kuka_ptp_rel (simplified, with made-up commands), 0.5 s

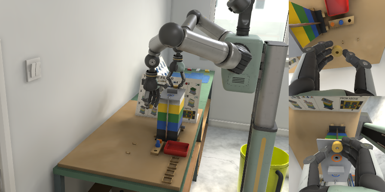R joints 121 28 -110 129 -69 18 2, 395 -99 293, 0 1 -100, -99 -13 0, 27, tips 0 -22 146, 23 22 146, 0 23 147, -23 19 146. L joints 115 40 -117 117 -71 12 60, 473 196 249, 1 -2 -100, 25 97 -2, 26, tips 0 24 145, 23 -19 146, 0 -20 147, -23 -16 146. Torso joints 774. Base. Camera 105 1603 739, 26 -92 -29, -96 -29 4

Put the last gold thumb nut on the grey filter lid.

R: PTP_REL {A1 0.02, A2 -0.02, A3 -0.01, A4 -0.12, A5 -0.02, A6 0.09, A7 -0.10}
R: GRIP(12.2)
L: PTP_REL {A1 12.13, A2 -5.68, A3 4.12, A4 6.82, A5 -0.43, A6 12.36, A7 15.61}
L: GRIP(11.0)
